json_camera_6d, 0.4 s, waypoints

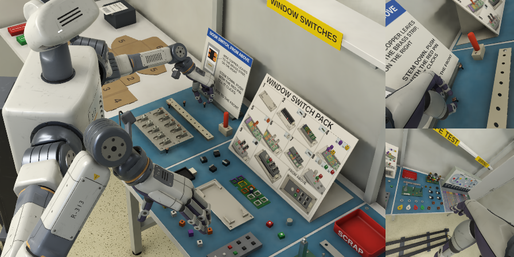R -38 169 1140, 0 78 63, 100 3 -4, 96, tips 15 -12 123, 21 106 124, 4 106 125, -13 107 122, -28 104 102. L 46 -108 2300, 5 79 62, -99 -4 14, 8, tips 14 -30 124, 15 -63 125, 6 -44 74, -9 -40 66, -21 -39 59. Base. Camera 1392, 0 -78 -63
{"right": {"position": [-0.038, 0.169, 1.140], "rotation": [0.047, -0.627, 0.777, 0.999, 0.030, -0.036], "gripper": 0.096, "thumb": [0.015, -0.012, 0.123], "index": [0.021, 0.106, 0.124], "middle": [0.004, 0.106, 0.125], "ring": [-0.013, 0.107, 0.122], "little": [-0.028, 0.104, 0.102]}, "left": {"position": [0.046, -0.108, 2.300], "rotation": [-0.135, 0.618, -0.774, -0.989, -0.041, 0.140], "gripper": 0.008, "thumb": [0.014, -0.030, 0.124], "index": [0.015, -0.063, 0.125], "middle": [0.006, -0.044, 0.074], "ring": [-0.009, -0.040, 0.066], "little": [-0.021, -0.039, 0.059]}, "base": [0.000, 0.000, 0.000]}

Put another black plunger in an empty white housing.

{"right": {"position": [-0.037, 0.168, 1.141], "rotation": [0.047, -0.627, 0.778, 0.999, 0.030, -0.036], "gripper": 0.096, "thumb": [0.015, -0.012, 0.123], "index": [0.021, 0.106, 0.124], "middle": [0.004, 0.106, 0.125], "ring": [-0.013, 0.107, 0.122], "little": [-0.028, 0.104, 0.102]}, "left": {"position": [0.045, -0.104, 2.304], "rotation": [-0.134, 0.618, -0.775, -0.990, -0.040, 0.139], "gripper": 0.008, "thumb": [0.015, -0.030, 0.124], "index": [0.015, -0.063, 0.126], "middle": [0.006, -0.044, 0.073], "ring": [-0.009, -0.040, 0.065], "little": [-0.021, -0.039, 0.059]}, "base": [0.000, 0.000, 0.000]}
